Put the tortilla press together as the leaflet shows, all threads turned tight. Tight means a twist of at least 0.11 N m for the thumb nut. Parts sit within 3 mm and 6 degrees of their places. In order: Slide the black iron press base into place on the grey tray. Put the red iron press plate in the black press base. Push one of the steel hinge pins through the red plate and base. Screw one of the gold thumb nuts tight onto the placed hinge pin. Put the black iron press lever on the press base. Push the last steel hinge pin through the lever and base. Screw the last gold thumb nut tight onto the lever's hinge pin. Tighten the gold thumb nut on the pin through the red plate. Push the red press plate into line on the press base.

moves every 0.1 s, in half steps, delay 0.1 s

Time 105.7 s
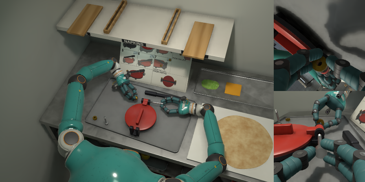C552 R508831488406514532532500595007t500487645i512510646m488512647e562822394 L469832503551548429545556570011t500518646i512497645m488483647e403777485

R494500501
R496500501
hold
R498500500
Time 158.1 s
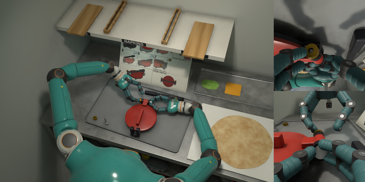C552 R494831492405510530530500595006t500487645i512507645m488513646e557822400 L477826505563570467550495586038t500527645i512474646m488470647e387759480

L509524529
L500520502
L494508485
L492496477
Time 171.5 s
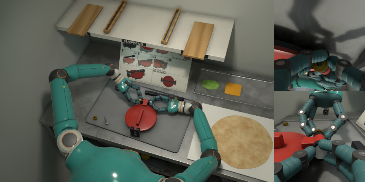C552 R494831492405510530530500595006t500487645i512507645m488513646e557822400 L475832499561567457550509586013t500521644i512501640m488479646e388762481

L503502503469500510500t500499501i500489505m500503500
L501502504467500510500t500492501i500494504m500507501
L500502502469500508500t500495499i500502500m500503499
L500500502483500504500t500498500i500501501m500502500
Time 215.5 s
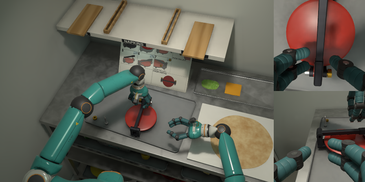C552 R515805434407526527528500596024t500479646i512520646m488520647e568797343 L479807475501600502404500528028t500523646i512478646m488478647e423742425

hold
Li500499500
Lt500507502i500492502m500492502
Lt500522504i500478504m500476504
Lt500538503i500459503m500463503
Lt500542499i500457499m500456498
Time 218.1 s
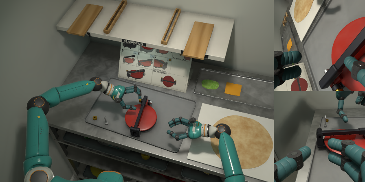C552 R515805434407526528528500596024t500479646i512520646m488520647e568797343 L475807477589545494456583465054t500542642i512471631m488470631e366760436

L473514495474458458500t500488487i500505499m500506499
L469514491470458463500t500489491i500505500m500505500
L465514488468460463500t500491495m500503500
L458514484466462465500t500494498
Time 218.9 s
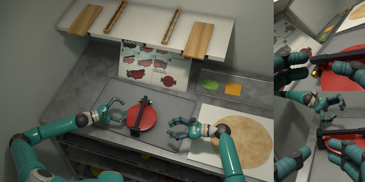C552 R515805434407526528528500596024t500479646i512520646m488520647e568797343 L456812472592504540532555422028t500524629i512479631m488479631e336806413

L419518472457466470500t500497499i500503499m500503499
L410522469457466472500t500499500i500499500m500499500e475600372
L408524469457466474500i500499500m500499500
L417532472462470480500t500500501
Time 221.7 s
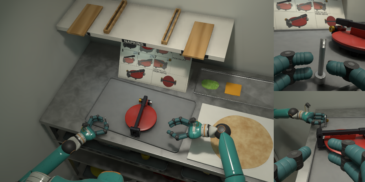C552 R515805434407526527528500596024t500479646i512520646m488520647e568797343 L430833469571507570570500428015t500517629i512485630m488485630e334836375

L505502506t500501500i500499500m500500501
Lt500500501i500500501m500500501
Lm500500501
Lt500496500i500504500m500505499
Lt500495500i500505500m500506500
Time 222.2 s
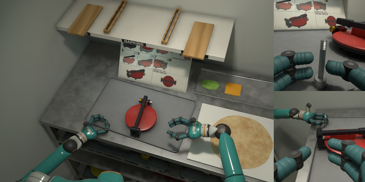C552 R515805434407526528528500596024t500479646i512520646m488520647e568797343 L431833470571507570570500429015t500516630i512485631m488485631e335837376

Lt500495500i500505500
Lt500496500i500505500m500505500
Lt500496500i500505500m500506500
Lt500501500i500505500
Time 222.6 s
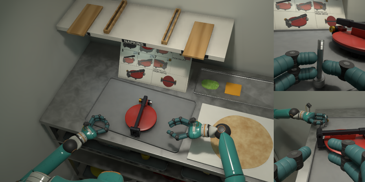C552 R515805434407526528528500596024t500479646i512520646m488520647e568797343 L431833469571507570570500429004t500511630i512490631m488491631e335836376

Lt500500499i500500499m500501499
Lt500498497i500501498m500502497
Lt500496497i500501498
L500498500t500496498i500502499m500502498
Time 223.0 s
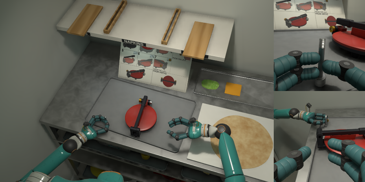C552 R515805434407526528528500596024t500479646i512520646m488520647e568797343 L431833469571507570570500429002t500512629i512492630m488492631e335836376

L500494500m500503499
L500488500
L500484500
L500480500
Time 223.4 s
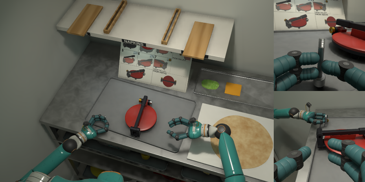C552 R515805434407526527528500596024t500479646i512520646m488520647e568797343 L431832469571507570570500428002t500511630i512492630m488492631e335836377

L500476500
L500478500
L500484500
hold
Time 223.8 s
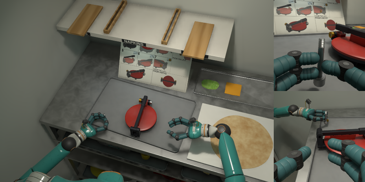C552 R515805434407526528528500596024t500479646i512520646m488520647e568797343 L431827469571507570570499429002t500511630i512492630m488492631e334835378

hold
L500500500
hold
R498500502
R489498511 L502498500505500506500
R478494522500502498500 L506498499507502511500
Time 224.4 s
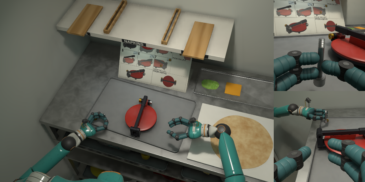C552 R514805434407526528528500596024t500479646i512520646m488520647e568797344 L431826469571507570570500429002t500511630i512492630m488492631e335835378

R462490540500506498500 L510498499510504519500
R447488554500510498500 L514496499515506527500
R440486562500510498500 L518494500520506534500e488470539
R442486560500510498500 L520492498522508540500
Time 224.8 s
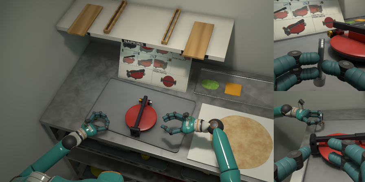C552 R505803444409527532533500594024t500479646i512520646m488520647e564797353 L434826469572512569566519428002t500511630i512492630m488492631e333831384

R456488545500508500500 L522494498524508540500
R473494527500506500500 L522496498524508540500
R487496513 L522492498524510540500
L522492496526510540500
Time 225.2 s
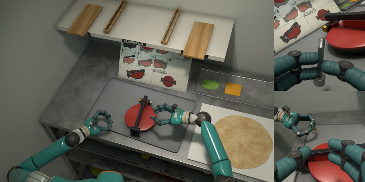C552 R497800453411528536538500593024t500479646i512520646m488520647e561796359 L438824469570521568551551431002t500511630i512492630m488492631e332824394

L520494496526510540500
L520492498526512540500
L522492498526512538500
L522494496526512538500
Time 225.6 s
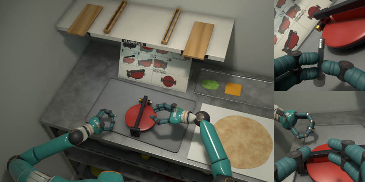C552 R496800453411528537538500593024t500479646i512520646m488520647e561796359 L443823468568528568527576441002t500511630i512492630m488492631e333817404

L520494496526512538500e511456547
L520492498524514538500e513454545
L520492498524514538500e516460541
L520490496526516538500
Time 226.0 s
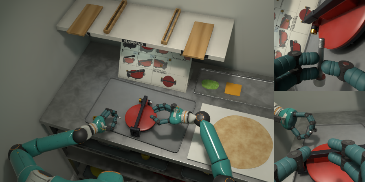C552 R496800453411527537538500593024t500479646i512520646m488520647e561796359 L448821468565534568497590457002t500511630i512492630m488492631e337808413

L518494496526516538500
L518492496524516538500
L518494496524518538500
L518492498524518536500
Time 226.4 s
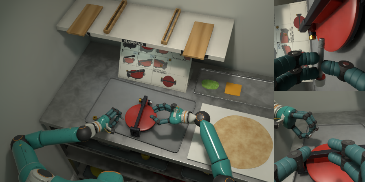C552 R496800453411527537538500593024t500479646i512520646m488520647e561796359 L452819467562540567467591477002t500511630i512492630m488492631e341800420

L518492498524518536500
L518492498524520538500
L518492496522520538500
L516492496520520534500e523460524
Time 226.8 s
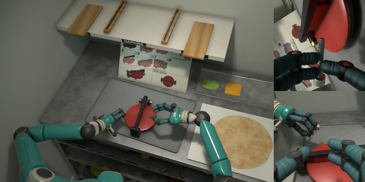C552 R496800453411527537538500593024t500479646i512520646m488520647e561796359 L456818466560545567440580500002t500511630i512492630m488492631e346792426

L510496499512512521500e514474515
Le504490504
hold
L500500498
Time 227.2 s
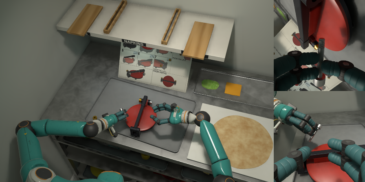C552 R496800453411527537538499593024t500479646i512520646m488520647e561796359 L457817466558547566430571510002t500511630i512492630m488492631e348788428

hold
hold
L508496499510510515500
L514492499519520530500
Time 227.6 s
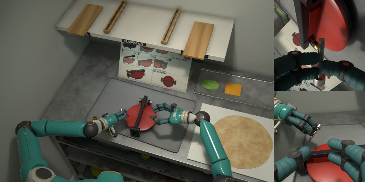C552 R496800453411527537538500593024t500479646i512520646m488520647e561796359 L457817466558548566430570511002t500511630i512492630m488492631e349788429

L518490498522524536500
L518494498522524536500
L516492498522524536500
L514492499520524536500
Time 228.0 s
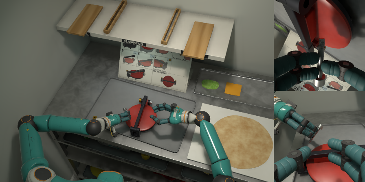C552 R496800453411527537538500593024t500479646i512520646m488520647e561796359 L461816465556552564418545535002t500511630i512492630m488492631e354780433

L516492498520524534500
L516492498520524534500
L516492496520526534500
L516492496520526534500e527458511
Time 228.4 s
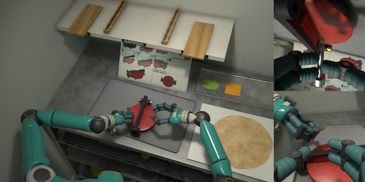C552 R496800453411527537538500593024t500479646i512520646m488520647e561796359 L465814465553557563418515555002t500511630i512492630m488492631e360772435

L516492498520526534500
L516490500520528534500
L516490498520528534500
L516492496520528534500
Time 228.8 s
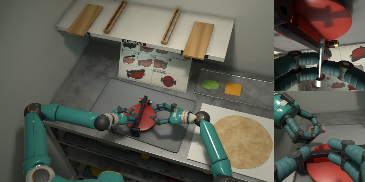C552 R496800453411527537538500593024t500479646i512520646m488520647e561796359 L468812464550561562431485571002t500511630i512492630m488492631e366764437

L516492498520528534500
L516492498518528534500
L516492498517528532500
L514492499519530532500
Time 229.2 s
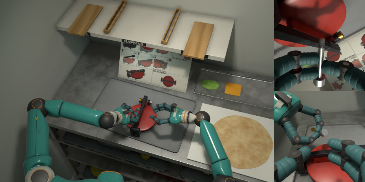C552 R496800453411527537538500593024t500479646i512520646m488520647e561796359 L472810464546565561455458579002t500511630i512492630m488492631e373757437

L514492499517530532500
L516492498517530532500
L516492498517530532500e530464495
L516492498517530532500
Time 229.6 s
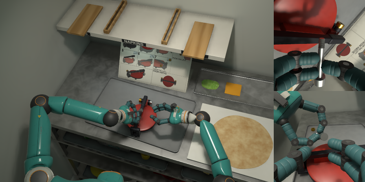C552 R496800453411527537538500593024t500479646i512520646m488520647e561796359 L475809463543567560486439578002t500511630i512492630m488492631e379750437

L514490499517526528500
L510494499513522525500
L506496501510516517500
L504498500505510510500
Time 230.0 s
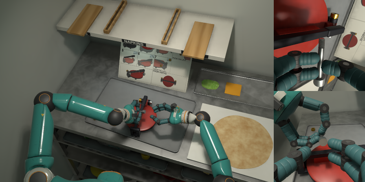C552 R496800453411527537538500593024t500479646i512520646m488520647e561796359 L478807463539569561513430571002t500511630i512492630m488492631e383746436

L504498500503504506500t500497499m500504498
L502498500
L500500500500500500500
hold
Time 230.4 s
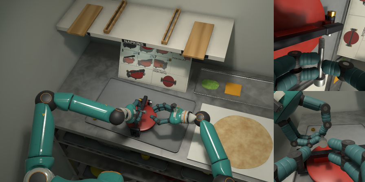C552 R496800453411527537538500593024t500479646i512520646m488520647e561796359 L478807463538569561518430569002t500511630i512492630m488492631e384745436

Rt500502500i500498500m500498500
R496502502t500504499m500497499
R492506505t500501500m500498500
R485510510t500504499i500498500m500497499
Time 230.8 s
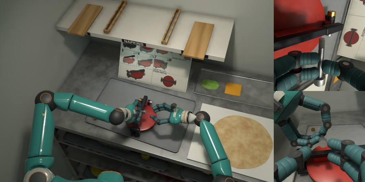C552 R496801453411527537538500593021t500481645i512519646m488519646e560796359 L478807463539569561518430569002t500511630i512492630m488492631e384745436

R479514512t500499500i500499500m500500501
R477516514
R477516514m500501500e488502515
R477512512e489500513
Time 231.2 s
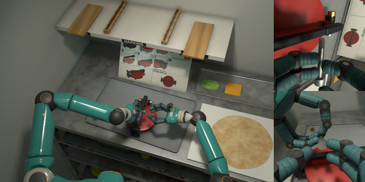C552 R491804456411527536538500593020t500481645i512518646m488518647e557798362 L478807463539569561518430569002t500511630i512492630m488492631e384745436

R479510510e491502511
R483508508
R488504505
R490502503
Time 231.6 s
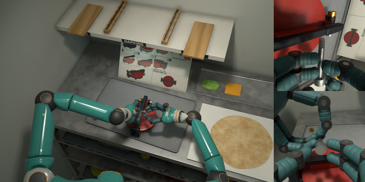C552 R487806458411527536538500593020t500481645i512518646m488518646e556798364 L478807463539569561518430569002t500511630i512492630m488492631e384745436

R492502503
hold
R500500500
Rt500503500i500497500m500497500
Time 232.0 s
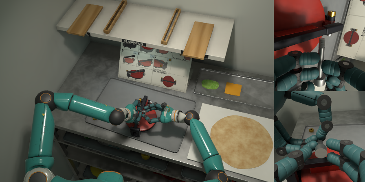C552 R486806459411527537538500593020t500481645i512518646m488518646e555798365 L478807463539569561518430569002t500511630i512492630m488492631e384745436

Rt500504500i500496500m500496500
Rm500496500
Rt500504500i500496500m500496500
Rt500504500i500496500m500496500
Rt500504500i500496500m500495500
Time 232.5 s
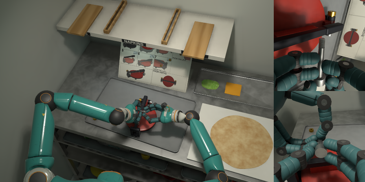C552 R486806459411527537538500593011t500486646i512513647m488514647e555798365 L478807463539569561518430569002t500511630i512492630m488492631e384745436

Rt500501500i500499500m500499500
Rt500504498i500497499m500497499
Rt500509496i500494497m500493497
Rt500511495i500492496m500491496
hold
Rt500511495i500492497m500491496
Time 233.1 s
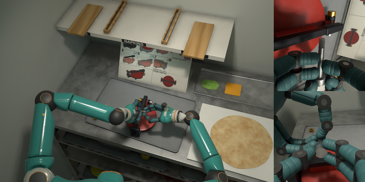C552 R486806459411527537538500593008t500487645i512511646m488513646e555798365 L478807463539569561518430569002t500511630i512492630m488492631e384745436

Rt500511496m500491497
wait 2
Lt500498499i500501500m500502499
Lt500499500i500501500m500500501
Lt500502500i500498500m500498500
Lt500503500i500497500m500497500
Lt500505500i500495500m500495500
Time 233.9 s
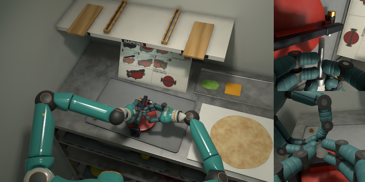C552 R486806459411527537538500593008t500488645i512511646m488513647e555798365 L478807463539569561518430569003t500512630i512492631m488492632e384745436

Lt500508500i500492500m500491500
Lt500508500i500490500m500490500
Lm500492499
Lt500502499
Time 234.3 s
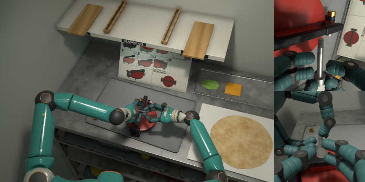C552 R486806459411527537538500593008t500488645i512511646m488513647e555798365 L478807463539569561518430569020t500520631i512483631m488483631e384745436

Li500498500
hold
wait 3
Rt500513494i500490497m500488495 L498496496
Rt500514494 L493490491
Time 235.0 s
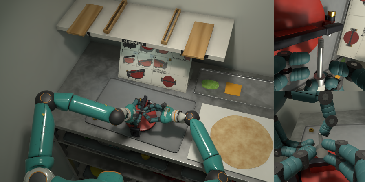C552 R486806459411527537538500593008t500488645i512511646m488513647e555798365 L478807463539569561518430569024t500521629i512480631m488480631e384745436

Ri500490496 L488480483
L488474477
L485472475
Rt500512494i500491496 L486474477
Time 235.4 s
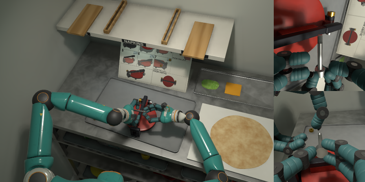C552 R486806459411527537538500593007t500488645i512511646m488512646e555798365 L476802459539569561518429569024t500521629i512480631m488480631e381741434

L488480483
L493486489
L497494494
hold
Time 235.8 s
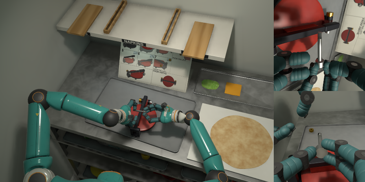C552 R486806459411527537538500593007t500488645i512511646m488512646e555798365 L473798456539569561518429569024t500521629i512480631m488480631e379739433

Rt500514494m500488495 L500500500
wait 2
Lt500506506i500494506m500494506
Lt500522515i500477515m500477515
Lt500537517i500458517m500458517
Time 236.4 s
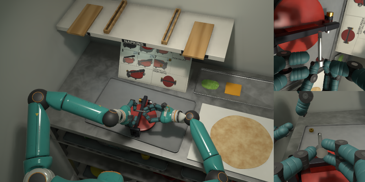C552 R486806459411527537538500593007t500488645i512511646m488512646e555798365 L473798456539569561518430569036t500527636i512474637m488474637e379739433

Lt500545511i500453510m500453510
Lt500535502
Lt500519498
Lt500508498i500494499m500494499
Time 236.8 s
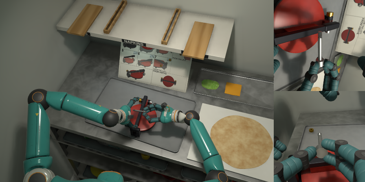C552 R486806459411527537538500593007t500488645i512511646m488512646e555798365 L473798456539569561518430569126t500572646i512428647m488428647e379739433

Li500498499
Lt500497500i500503499m500504499
L496502502497496494500t500486500i500512500m500512500
L492504505495488488500t500488500
L486508505492478481500t500490500i500511500m500511500
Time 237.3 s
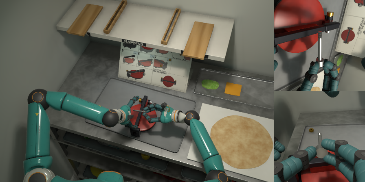C552 R486806459411527537538500593007t500488645i512511646m488512646e555798365 L473799456539569561514430570115t500566646i512434647m488434647e378740434

L483512508489470473500t500494500i500511500m500511500
L479514510486464465500t500495500i500511500m500511500
L475516513484458459500t500495500i500511500m500511500
L473516513484456457500t500494500i500511500m500511500
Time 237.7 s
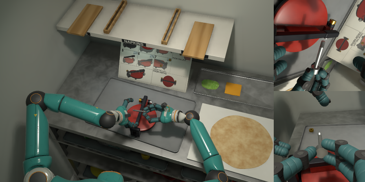C552 R486806459411527537538500593007t500488645i512511646m488512646e555798365 L469801458540566564481438576094t500558646i512447647m488447647e373747435

L473516513484456457500t500493500i500511500m500511500
L475516511481456456500t500492500i500511500m500511500e474534503
L475516513481456456500t500492500i500511500m500511500
L475516511483458455500t500492500i500512500m500512500
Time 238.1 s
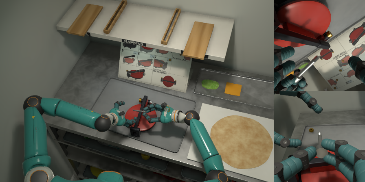C552 R486806459411527537538500593007t500488645i512511646m488512646e555799365 L463805461540561568439462570074t500550646i512459647m488459647e367755436

L473516511484456457500t500491500i500512500m500512500
L473516511482456458500t500491500i500512500m500512500
L473516511481458456500t500490499i500506499m500506499
L473516511483458455500t500489499i500506499m500506499
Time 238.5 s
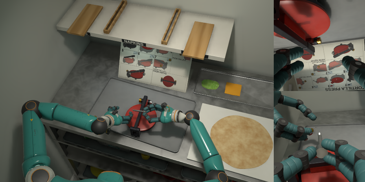C552 R486806459411527537538500593007t500488645i512511646m488512646e555799365 L457808463537558573412496548050t500540646i512472647m488472647e362764436

L473514511483456455500t500488500i500504500m500504500
L473514511481456456500t500495500i500501500m500501500
L473516511482458458500t500495499i500506499m500506499e483530494
L473516511484458457500t500497500i500501500m500501500e483528494
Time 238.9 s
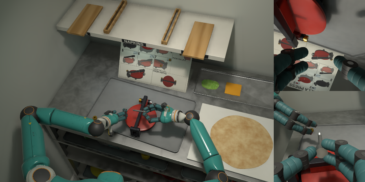C552 R486806459411527537538500593007t500488645i512511646m488512646e555799365 L451811466533556576407533516036t500529646i512476647m488476647e357772434

L473514511483458455500t500494499i500504499m500504499
L471514511483456455500t500486497i500508498m500509498
L471514511483456455500t500499500i500501500m500501500
L473514509483456455500t500501501i500497501m500497501
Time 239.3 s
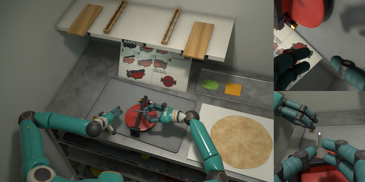C552 R486806459411527537538500593007t500488645i512511646m488512646e555799365 L444815469527556578424562482021t500520644i512482645m488482645e353780432

L471514509484458457500
L471512509483458455500
L469512511483456455500e482524486
L471514511483456455500e482522486
